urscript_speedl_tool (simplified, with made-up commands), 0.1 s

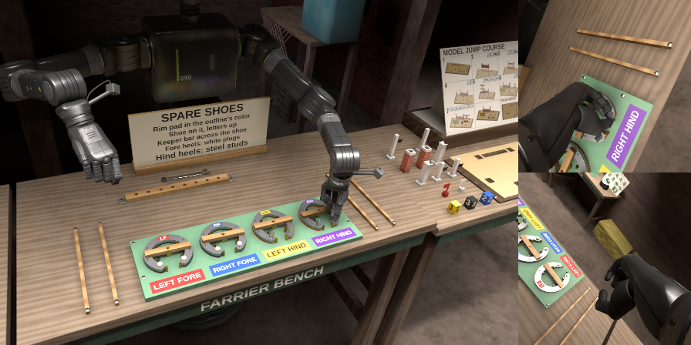R -301 620 789, 1 100 0, 70 0 -72, 10, tips 17 29 106, 17 65 108, 7 43 74, -10 40 66, -22 39 59. L 301 868 996, -6 93 -37, -13 -38 -92, 9, tips 15 -33 125, 23 -58 126, 6 -56 125, -10 -40 66, -22 -39 60. Base. Camera 920, 4 59 81, 100 -7 0

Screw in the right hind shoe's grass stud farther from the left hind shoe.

right: speedl(in_tool([0.000, 0.000, 0.000, 0.00, 0.00, 0.00]), a=5)
right: rq_move(229)
right: set_thumb([0.000, 0.000, 0.000])
right: set_index([0.000, 0.000, 0.000])
right: set_middle([0.000, 0.000, 0.000])
right: set_ring([0.000, 0.000, 0.000])
right: set_little([0.000, 0.000, 0.000])
left: speedl(in_tool([0.006, -0.004, -0.001, -0.01, -0.17, 0.46]), a=5)
left: rq_move(255)
left: set_thumb([0.001, -0.051, -0.021])
left: set_index([-0.006, 0.026, -0.013])
left: set_middle([0.000, 0.020, -0.011])
left: set_ring([0.000, 0.000, -0.020])
left: set_little([0.010, 0.000, -0.020])
set_base([0.000, 0.000, 0.00])
